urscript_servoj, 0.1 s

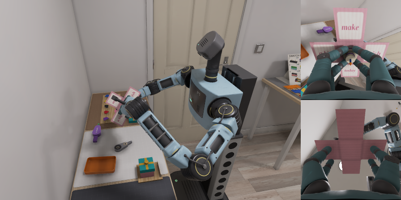R joints 56 29 -62 77 2 62 -54, 508 20 329, -14 86 50, -81 19 -55, 89, tips 19 -53 131, 19 53 131, -19 53 131, -19 -53 131. L joints 65 40 -35 100 -74 77 -68, 501 62 354, 14 -86 -50, -57 -48 67, 8, tips 19 11 131, 19 -13 130, -19 -15 130, -19 12 131. Torso joints 685. Base. Camera 522 814 841, -15 -84 -52, -98 18 -1
servoj([0.9856, 0.5052, -1.0844, 1.3446, 0.0419, 1.0852, -0.9477]) # right
rq_move(51) # right
set_thumb([0.019, -0.053, 0.131]) # right
set_index([0.019, 0.053, 0.131]) # right
set_middle([-0.019, 0.053, 0.131]) # right
set_ring([-0.019, -0.053, 0.131]) # right
servoj([1.1301, 0.7063, -0.6115, 1.7540, -1.2960, 1.3362, -1.1817]) # left
rq_move(237) # left
set_thumb([0.019, 0.011, 0.131]) # left
set_index([0.019, -0.013, 0.130]) # left
set_middle([-0.019, -0.015, 0.130]) # left
set_ring([-0.019, 0.012, 0.131]) # left
set_torso([0.685])
set_base([0.000, 0.000, 0.0000])

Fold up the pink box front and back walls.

rq_move(50) # right
servoj([1.1234, 0.6726, -0.6392, 1.7527, -1.3272, 1.3033, -1.1702]) # left
rq_move(255) # left
set_thumb([0.019, 0.009, 0.130]) # left
set_index([0.019, -0.010, 0.129]) # left
set_middle([-0.019, -0.010, 0.129]) # left
set_ring([-0.019, 0.007, 0.130]) # left
set_base([0.000, 0.000, -0.0001])
